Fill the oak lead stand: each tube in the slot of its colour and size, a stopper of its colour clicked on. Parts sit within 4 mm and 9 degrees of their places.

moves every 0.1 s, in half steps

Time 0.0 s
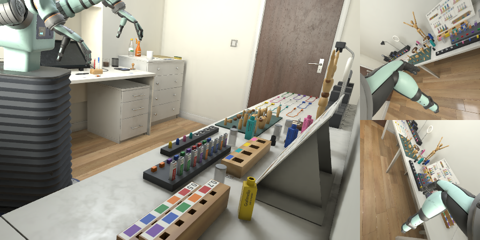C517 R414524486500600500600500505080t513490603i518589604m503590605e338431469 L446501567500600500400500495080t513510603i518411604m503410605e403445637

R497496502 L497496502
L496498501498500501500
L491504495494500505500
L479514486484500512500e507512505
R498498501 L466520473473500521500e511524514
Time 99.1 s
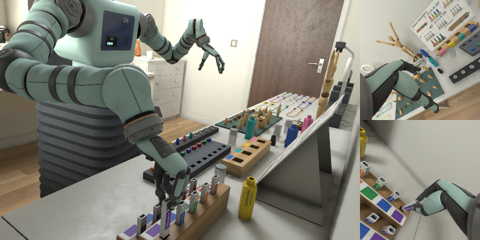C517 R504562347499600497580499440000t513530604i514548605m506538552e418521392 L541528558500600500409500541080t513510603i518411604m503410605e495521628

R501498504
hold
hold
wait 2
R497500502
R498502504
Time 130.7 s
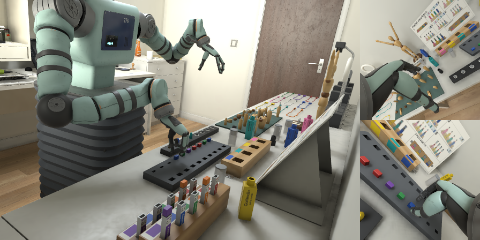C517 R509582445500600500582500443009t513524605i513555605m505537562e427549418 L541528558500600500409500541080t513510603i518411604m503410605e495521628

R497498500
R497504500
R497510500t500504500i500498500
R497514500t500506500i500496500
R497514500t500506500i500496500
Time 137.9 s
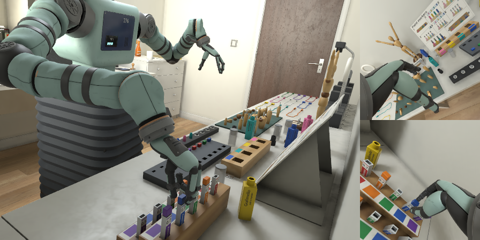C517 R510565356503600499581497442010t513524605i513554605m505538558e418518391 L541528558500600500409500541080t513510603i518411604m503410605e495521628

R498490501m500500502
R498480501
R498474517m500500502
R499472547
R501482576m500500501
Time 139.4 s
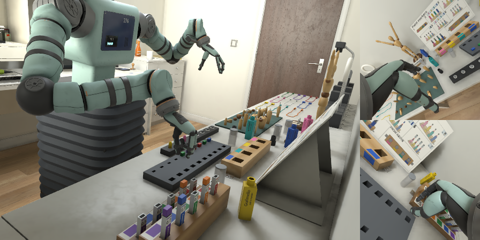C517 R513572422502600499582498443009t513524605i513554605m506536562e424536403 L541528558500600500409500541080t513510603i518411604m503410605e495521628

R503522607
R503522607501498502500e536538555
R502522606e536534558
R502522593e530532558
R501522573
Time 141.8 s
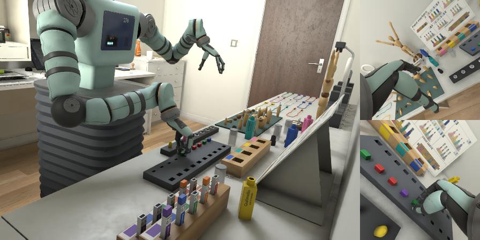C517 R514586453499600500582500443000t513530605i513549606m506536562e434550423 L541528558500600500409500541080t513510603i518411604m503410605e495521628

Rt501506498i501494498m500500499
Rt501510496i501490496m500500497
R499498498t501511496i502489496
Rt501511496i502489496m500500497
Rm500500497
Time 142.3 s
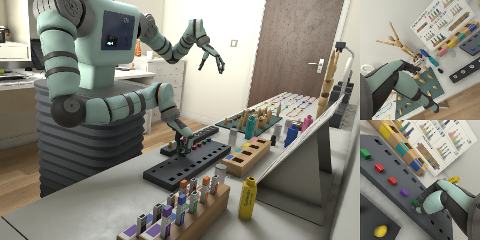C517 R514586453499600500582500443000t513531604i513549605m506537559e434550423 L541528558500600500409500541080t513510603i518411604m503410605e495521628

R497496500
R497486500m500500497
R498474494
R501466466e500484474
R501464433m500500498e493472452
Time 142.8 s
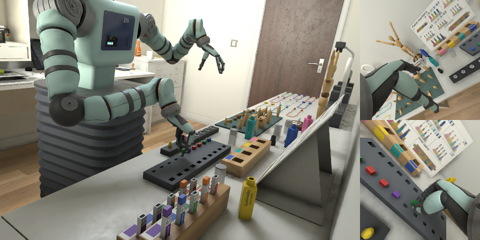C517 R514581448499600500582500443000t513531604i514549605m506537556e434548420 L541528559500600500409500541080t513510603i518411604m503410605e495521628

R502466409e483462440
R502468396e478456436
R503468391499500498500m500501498
R503470391
R503470391
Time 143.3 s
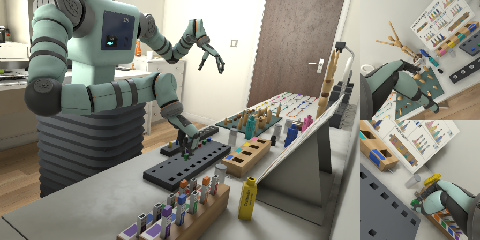C517 R515573419500600500582500443000t513531604i514549605m506538553e427537405 L541528558500600500409500541080t513510603i518411604m503410605e495521628

R502470394
R502470394500500497500
R503470391
R503470391499500498500
R502470394
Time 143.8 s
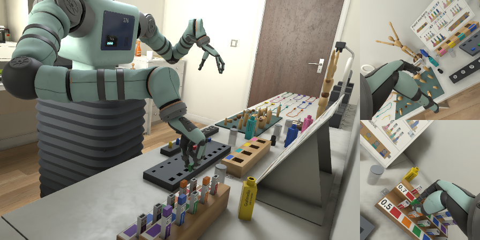C517 R516565389501600500583499444000t513531604i514549605m506538553e422525395 L541528558500600500409500541080t513510603i518411604m503410605e495521628

R502472394
R502474396499500498500
R502482412
R500490436
R500498467
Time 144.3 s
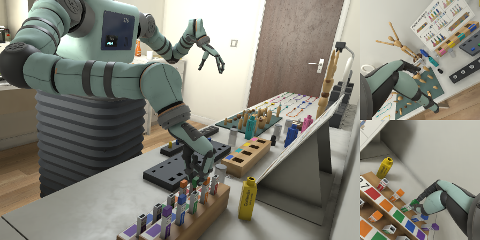C517 R517561366501600500583499444000t513531604i514549605m506538553e423518391 L541528558500600500409500541080t513510603i518411604m503410605e495521628

R500504490
hold
R497500502
hold
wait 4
R500496503
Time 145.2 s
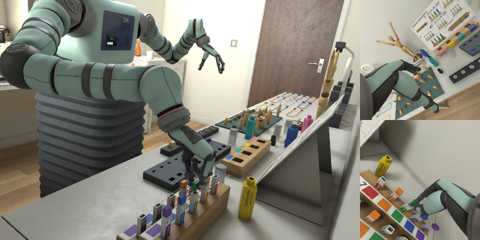C517 R517562365501600499583498444000t513531604i514549605m506538553e424518391 L541528558500600500409500541080t513510603i518411604m503410605e495521628

hold
hold
hold
R498500501500502500500
R497502500
R496504501500502500500
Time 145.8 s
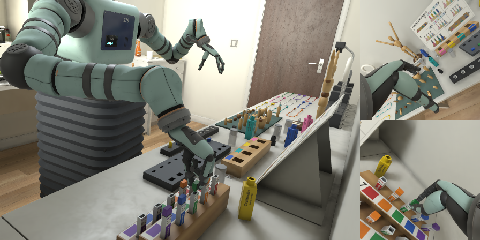C517 R517563366501600499582499443000t513531604i514549605m506538553e424518392 L541528558500600500409500541080t513510603i518411604m503410605e495521628

R497506502
R498506501
R498506501
hold
hold
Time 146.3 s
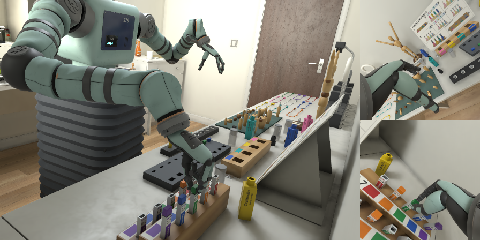C517 R517565366501600499582499442000t513531604i514549605m506538553e424519392 L541528558500600500409500541080t513510603i518411604m503410605e495521628

hold
Rt501505498i501494498
R498498501t501500500i500499500
Rt500499500i500501500
Rt500499500i500502500
Rt500498500i500502500
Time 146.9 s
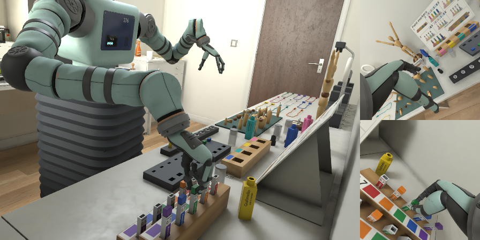C517 R517565366501600499582499442003t513529605i513550605m506538553e424519392 L541528558500600500409500541080t513510603i518411604m503410605e495521628

Rt500498500i500503500
Rt500496500i500504500m500499504
Rt500496500i499503500
Rm500498506
hold
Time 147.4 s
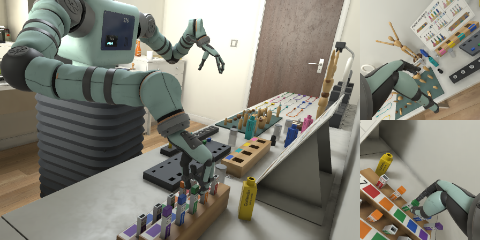C517 R517565366501600499582499442008t513524605i513554605m506536558e424519392 L541528558500600500409500541080t513510603i518411604m503410605e495521628

Rm500499503
hold
R497490500m500500502
R497480500
R498474517
R499472547m499501501
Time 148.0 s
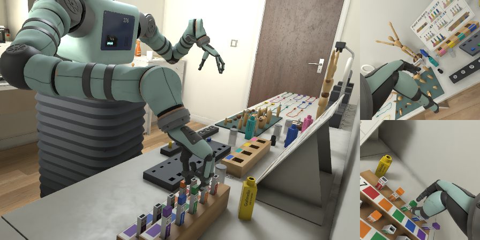C517 R517562367501600499582499442008t513524605i513555605m506535561e423518391 L541528558500600500409500541080t513510603i518411604m503410605e495521628

R500482574e497500500
R500500594
R501514604m500501501
R500520607
R500520607501498502500
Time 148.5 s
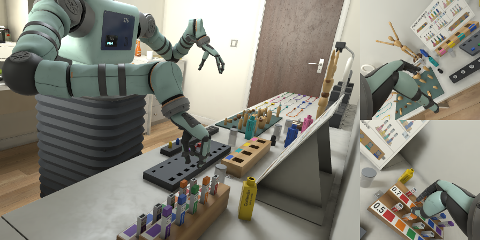C517 R517563392501600499582498442009t513524605i513555605m505536562e424523394 L541528558500600500409500541080t513510603i518411604m503410605e495521628

R500522607
R502522606
R502520606
R499520605
R499522605
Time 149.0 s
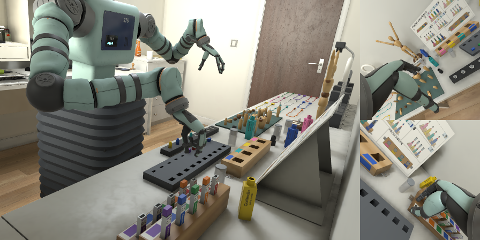C517 R518570421501600499582499443009t513524605i513555605m505537562e431535404 L541528558500600500409500541080t513510603i518411604m503410605e495521628

R502522606e534538550
R502522606
R501522604501498502500
R498522604
R498522591e526528559
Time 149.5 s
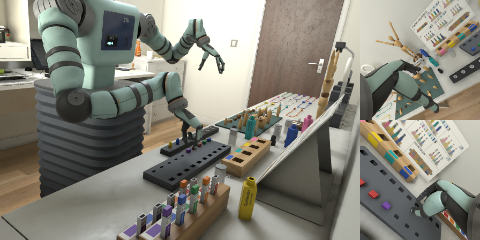C517 R519576450500600499583500443009t513524605i513555605m505537562e440545420 L541528558500600500409500541080t513510603i518411604m503410605e495521628

R499522570e520518545
R499518544e512510528
R498512520
R497508502
hold
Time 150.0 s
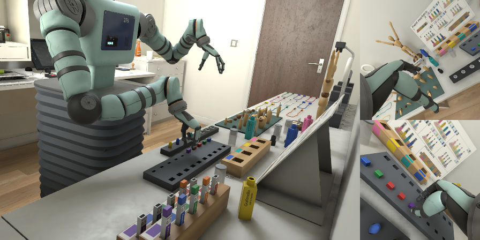C517 R519581461500600499583500444009t513524605i513555605m505537562e442548427 L541528558500600500409500541080t513510603i518411604m503410605e495521628

hold
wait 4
R498496497
hold
hold
hold
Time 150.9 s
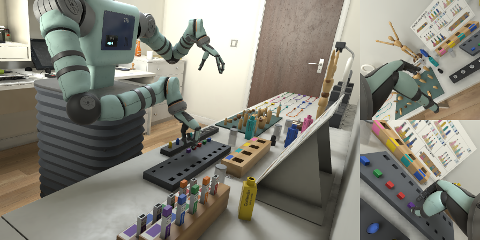C517 R519581460500600500583500444009t513524605i513555605m505537562e442548427 L541528558500600500409500541080t513510603i518411604m503410605e495521628

R497504500
R496512498t500503500i500497500
R498516497502502499500t500505500i501494500
R499516498t500505500
R497512500t500505500i501494500
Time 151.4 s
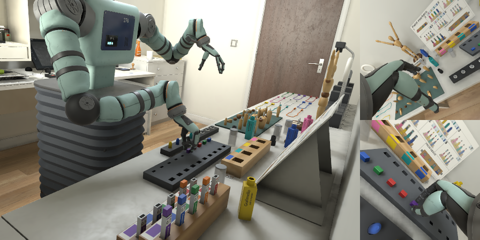C517 R519585460500600500582500443003t513528605i513550606m505537562e441548426 L541528558500600500409500541080t513510603i518411604m503410605e495521628

R497504500t500505500i501494500
Rt500502499i500497499
Rt501506498i501493497m500500499
R499500498t501510496i501490495m500500497
Rt501511496i502490496
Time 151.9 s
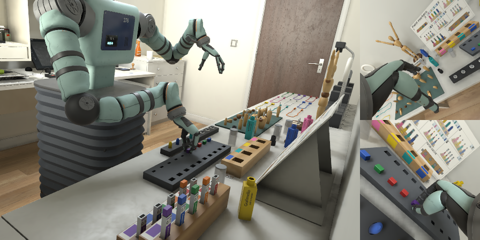C517 R519586460500600500582500443000t513529604i513548605m505537561e441549426 L541528558500600500409500541080t513510603i518411604m503410605e495521628

Rt501512496i502489496m500500497
Rm500500497
R497496500
R497486500m500500497
R498476494
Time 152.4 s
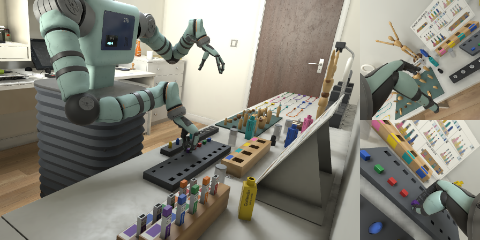C517 R519585460500600500582500443000t513530604i514548605m505537557e441549427 L541528558500600500409500541080t513510603i518411604m503410605e495521628

R491470466
R482472435m500500498e477482449
R476476412e465472433
R473480399e454466429
R474484396m500501498e450460430
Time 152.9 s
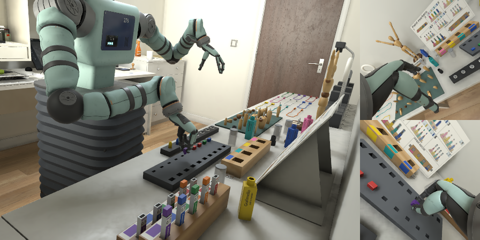C517 R515579442501600500582500443000t513530604i514548605m505537554e433543413 L541528558500600500409500541080t513510603i518411604m503410605e495521628

R474484396499502498500e449458436
R474482396e447454440
R472484394
R474484396
R474484396499502498500
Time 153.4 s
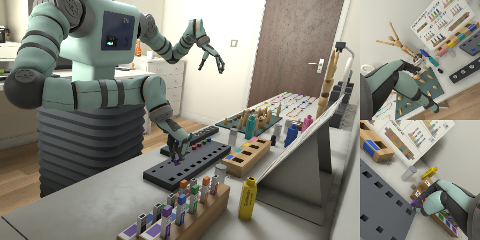C517 R508575414501600500582499442000t513530604i514548605m505538553e419530398 L541528558500600500409500541080t513510603i518411604m503410605e495521628

R474484396500502497500
R472484397
R472484397
R474484396e467448478
R474484396499502498500e475450481
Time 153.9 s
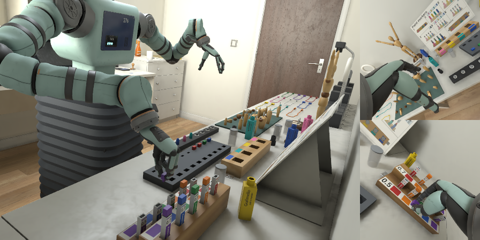C517 R501571385503600501581498442000t513530604i514548605m505538553e407516390 L541528558500600500409500541080t513510603i518411604m503410605e495521628

R475484397
R475486397
R473486401499502498500
R478492418
R484498441
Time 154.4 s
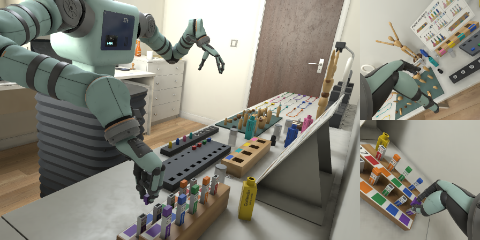C517 R494569358504600500580497441000t513530604i514548605m505538553e403507387 L541528558500600500409500541080t513510603i518411604m503410605e495521628

R491504469
R495506491500500500500
hold
R500498503
hold
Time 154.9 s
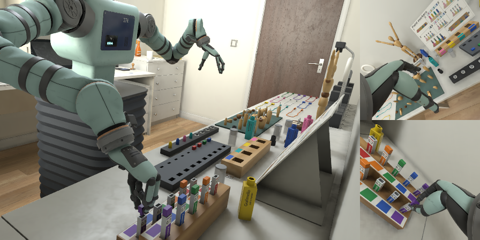C517 R493570354504600501580497441000t513530604i514548605m505538553e404508387 L541528558500600500409500541080t513510603i518411604m503410605e495521628

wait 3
R500498503
hold
R500496503
Rt502511496
hold
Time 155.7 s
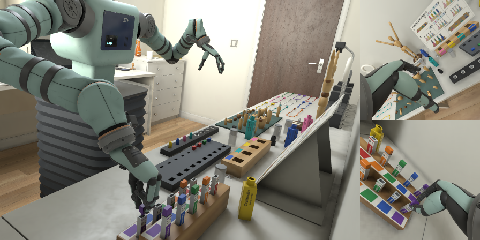C517 R493570354504600500580497441000t513530604i514548605m505538553e404508387 L541528558500600500409500541080t513510603i518411604m503410605e495521628

hold
R497498502500504500500
R494498502500508500500
hold
R498500501
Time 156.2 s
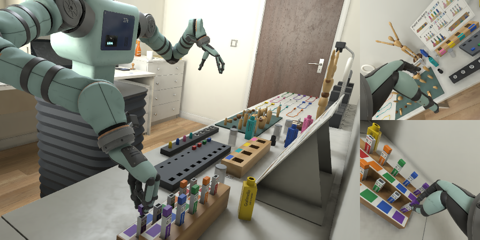C517 R493570354504600500578497438000t513530604i514548605m505538553e404508387 L541528558500600500409500541080t513510603i518411604m503410605e495521628

R498502501
R498504501
R498506501
R498504501
R498502501
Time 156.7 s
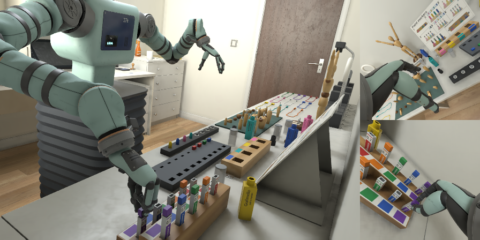C517 R493572354504600500578497438000t513530604i514548605m505538553e404509388 L541528558500600500409500541080t513510603i518411604m503410605e495521628

hold
hold
hold
Rt501505498i501494498
Rt500499500i500499500
Ri500501500
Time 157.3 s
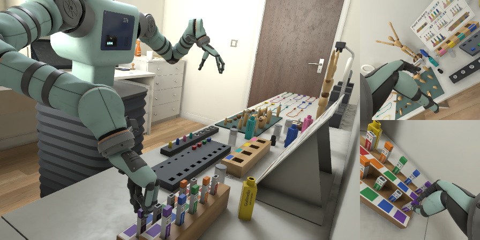C517 R493573354504600500578497438002t513528604i514548606m505538553e404509388 L541528558500600500409500541080t513510603i518411604m503410605e495521628

Rt500499500i500502500
Rt500499500i500502500
Rt500498500i499503500
Rt500497500i499504500
Rm500498503
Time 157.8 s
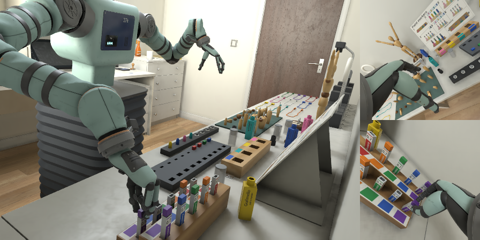C517 R493573354504600500578497438007t513526604i513552606m505538553e404509388 L541528558500600500409500541080t513510603i518411604m503410605e495521628

Rt500498500i500503500m500499503
Rm500499506
Rm500501504
Rm500500503
R498490501m500500502
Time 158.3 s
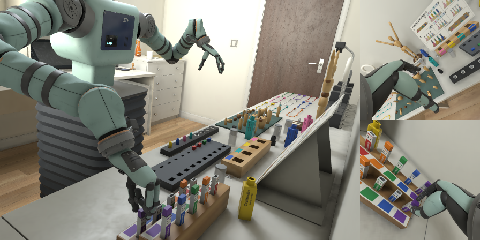C517 R493572354504600500578497438008t513525604i513555606m505537559e404509388 L541528558500600500409500541080t513510603i518411604m503410605e495521628

R498480501m500500502
R502472516m500500502
R509466544m500500502
R517474570m500500502
R524490591500498500500
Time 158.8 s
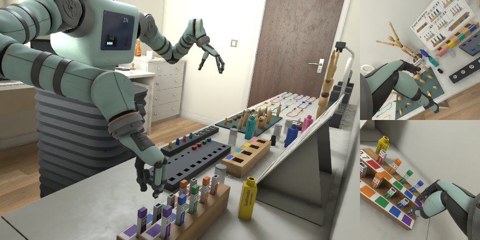C517 R496567365504600500578497438008t513525604i513555606m505537562e403507387 L541528558500600500409500541080t513510603i518411604m503410605e495521628

R527502601
R526508604501498502500
R526510604501498502500
R526510604
R526510604500498500500
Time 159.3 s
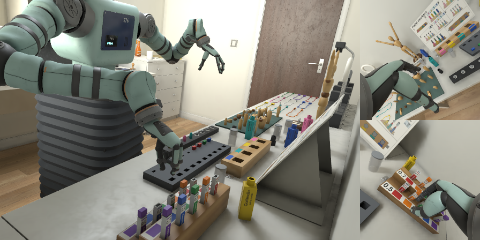C517 R504570393503600500579498439008t513525604i513555606m505537562e410518390 L541528558500600500409500541080t513510603i518411604m503410605e495521628

R527510601500496500500
R528510603501496502500
R526510604
R525510603e558544538
R525508603500498500500
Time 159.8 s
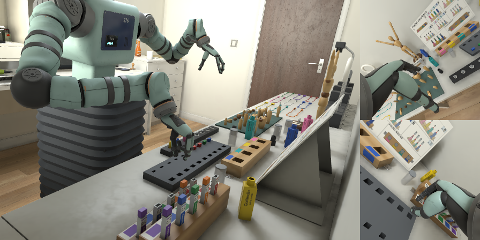C517 R512573422502600500580499441008t513525604i513555606m505537562e424531399 L541528558500600500409500541080t513510603i518411604m503410605e495521628

R525510603
R527510601500498503500
R527510601
R525510603500496500500e556530565
R525510603e554524565
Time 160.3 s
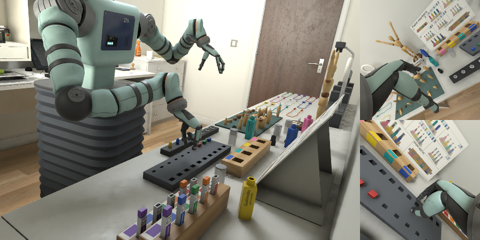C517 R520576450501600500582499443008t513525604i513555606m505537562e440542415 L541528558500600500409500541080t513510603i518411604m503410605e495521628

R525510600e551522572
R521512588500498500500e544516565
R516514569e533508551
R509512544
R502510519
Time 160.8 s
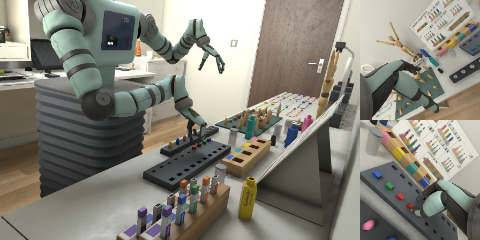C517 R525580469500600499582499443008t513525604i513555606m505537562e450546431 L541528559500600500409500541080t513510603i518411604m503410605e495520628

R498506501
R498502497
hold
hold
hold
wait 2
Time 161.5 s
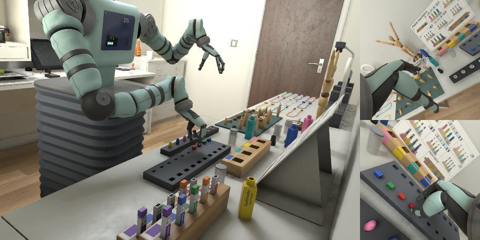C517 R525581469501600500582499443008t513525604i513555606m505537562e450546431 L541528558500600500409500541080t513510603i518411604m503410605e495521628

R495498497
hold
hold
R499496498
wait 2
R497504500501500502500
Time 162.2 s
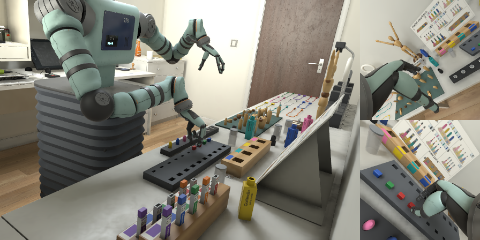C517 R525582468500600500582500443008t513525604i513555606m505537562e450546431 L541528558500600500409500541080t513510603i518411604m503410605e495521628

R498510497t500502500i500497500
R498514497t500504500i500494500
R496516498
R497510500t500504500i501494500
R499504498t500504500i501494500
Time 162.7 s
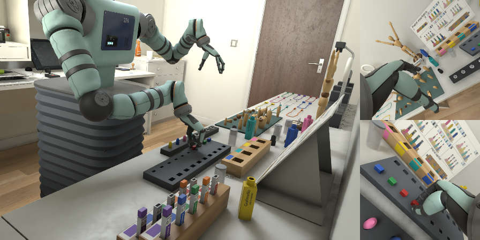C517 R524586468500600500582500443002t513528604i513549606m505537562e449546431 L541528558500600500409500541080t513510603i518411604m503410605e495521628

Rt500501500i500497500
Rt500503499i500495498
Rt501508497i501491496m500500498
Rt501511496i502489495m500500497
R497498500
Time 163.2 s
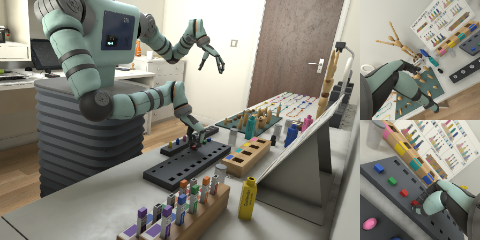C517 R525586468500600500582500443000t513529604i514547605m505537560e449546431 L541528558500600500409500541080t513510603i518411604m503410605e495521628

Rt501511497m500500497
R497496500
R497486500m500500497
R498474494
R501466469e500488474
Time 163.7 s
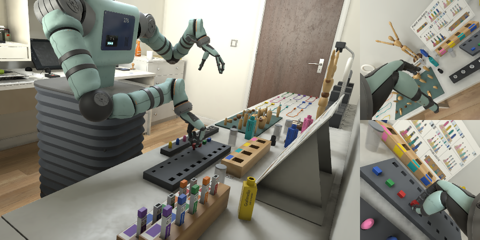C517 R524583467500600500582500443000t513529604i513547605m506537556e449546430 L541528558500600500409500541080t513510603i518411604m503410605e495521628

R503464436i502489496m500500498e496478452
R505464412e486472440
R505468399e479468435
R507470395m500500498e479464435
R507470395502500499500e477462439
